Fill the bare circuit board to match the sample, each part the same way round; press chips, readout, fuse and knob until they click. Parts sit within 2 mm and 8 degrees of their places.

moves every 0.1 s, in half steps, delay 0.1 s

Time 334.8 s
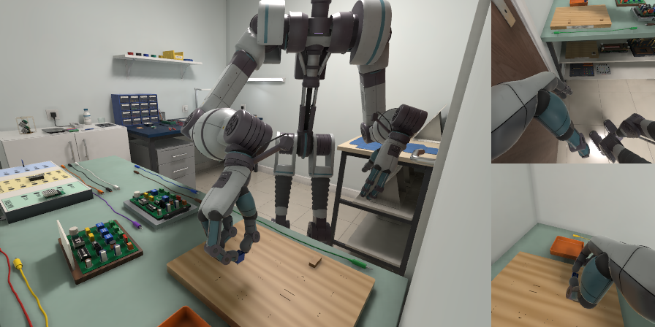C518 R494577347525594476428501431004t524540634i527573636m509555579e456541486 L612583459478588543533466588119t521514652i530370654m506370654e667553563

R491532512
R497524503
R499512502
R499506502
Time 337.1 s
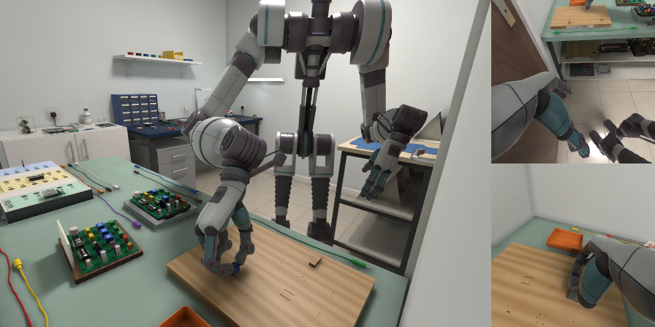C518 R494585348525594476428502431004t524540634i527573636m509556579e457542487 L612583459478588543533465588119t521514652i530370654m506370654e667553563

R500504500
hold
hold
R500502500t501506497i501494497
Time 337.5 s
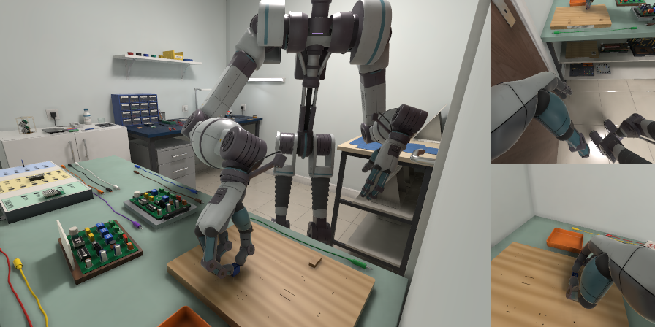C518 R494585348525594476428502431004t524540634i527573637m509556579e457542487 L612583459478588543533465588119t521514652i530370654m506370654e667553563

Rt500500501i500499500
Rt500499500i500501500
hold
R500502500t500498500i500502500
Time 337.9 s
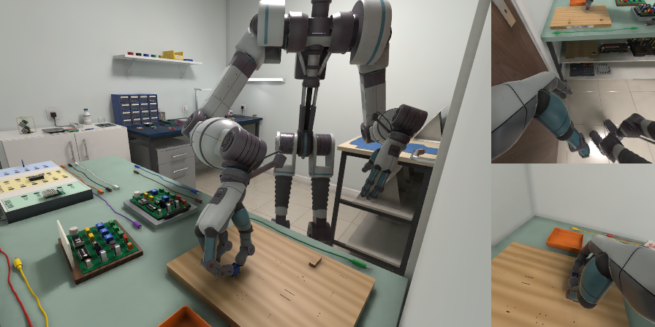C518 R494585348525594476428502431005t524539634i527574637m509556579e457542487 L612583459478588543533465588119t521514652i530370654m506370654e667553563

Rt500498500i500502500
Rt500496500i500503500
Rt500498500i499504500m500499503
R500498500t500501500i499503499m500498508
R500494500i499501499m500498509
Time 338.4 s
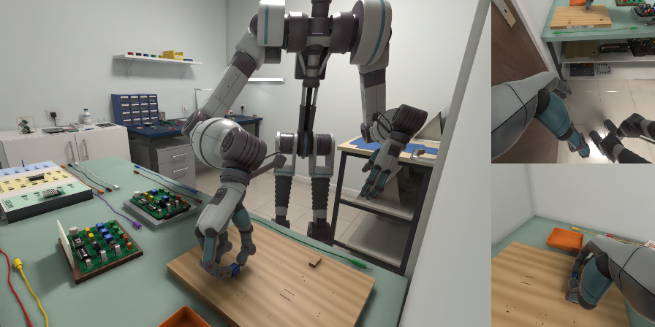C518 R494586348525594476428502431010t524536634i526578637m509555581e457542487 L612583459478588543533465588119t521514652i530370654m506370654e667553563

R500490500m500500509
R500486500t500501500
R500482500500496500500m500501504
R500478500500488500500
